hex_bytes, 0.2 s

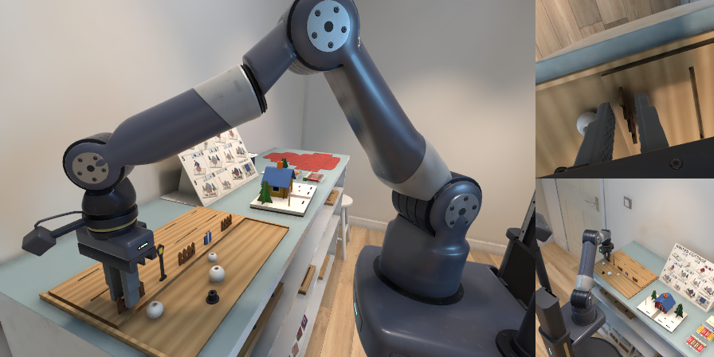R -222 313 345, 0 100 1, -92 0 40, 22. Base. Camera 356, 1 30 95, 100 -3 0

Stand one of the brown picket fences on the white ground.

8008048028057FA800FF7800800800
